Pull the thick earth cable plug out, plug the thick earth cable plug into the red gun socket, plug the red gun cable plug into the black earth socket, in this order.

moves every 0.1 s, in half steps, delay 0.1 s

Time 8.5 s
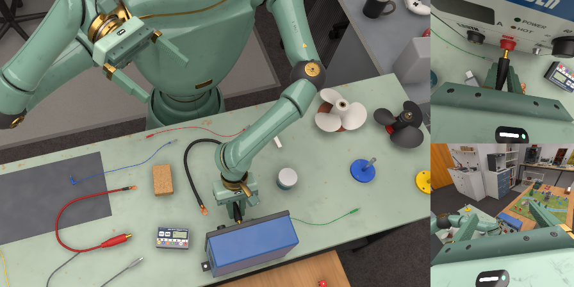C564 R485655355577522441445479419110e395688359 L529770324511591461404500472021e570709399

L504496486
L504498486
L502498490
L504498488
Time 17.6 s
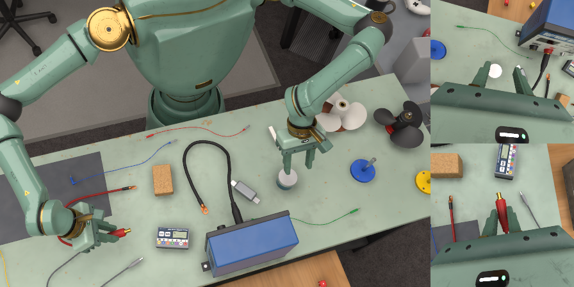C564 R446763310554584503528485405021e383708371 L566739346512591461404501472049e609689421

R516388506514516488500
R518386506514518486500
R518388506514518486500
R520390506514518486500
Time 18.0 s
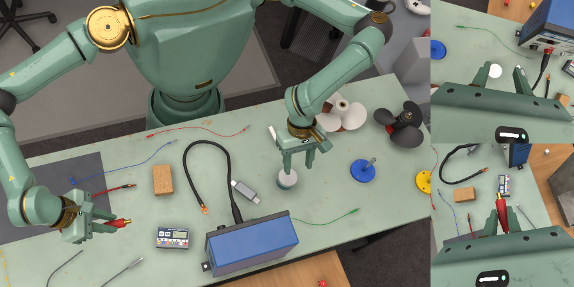C564 R449740311562578503515492401021e381703372 L566739346512591461404501472049e609689421

R526390508514518486500
R534396512514518486500
R544402516514520486500
R554408520512520488500
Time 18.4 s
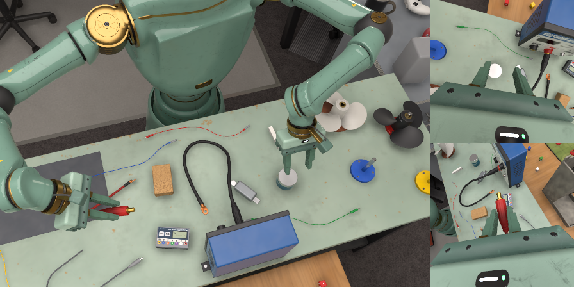C564 R455718313570572502501502400021e382700371 L566739346512591461404501472049e609689421

R566414522512520488500
R574420524512520486500
R578420526512520486500
R578420528512520486500
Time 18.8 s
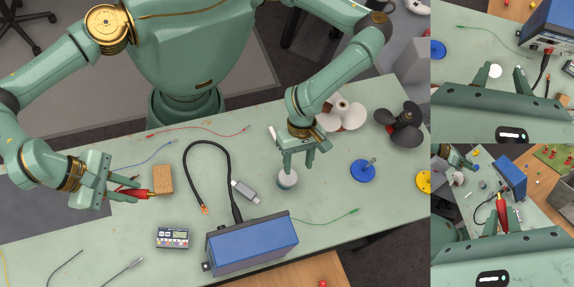C564 R470701318576565497486511402021e386699367 L566739346512591461404501472049e609689421

R578422528512520488500
R578424528512522488500
R576436526512522488500e540486468
R574450526512522488500
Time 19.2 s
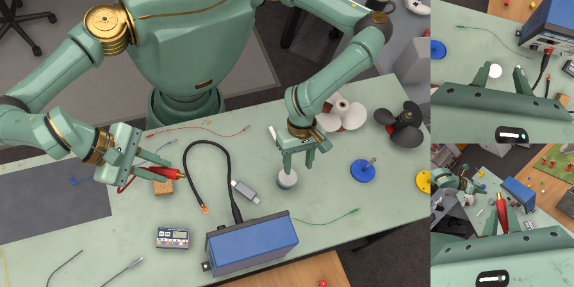C564 R486685323580559490473521406021e394698359 L566739346512591461404501472049e609689421

R568478524514522490500
R562508522516522492500
R558540520520524492500
R552564518522524494500
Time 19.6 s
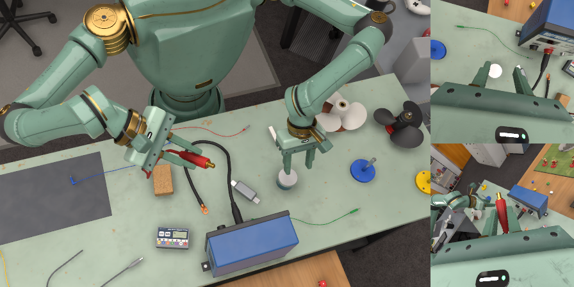C564 R500683328582555483460533414021e402697354 L567739346512591461404501472049e609689421

R548584516522526496500
R546592516522526498500
R546596516524524498500
R546598518524524496500
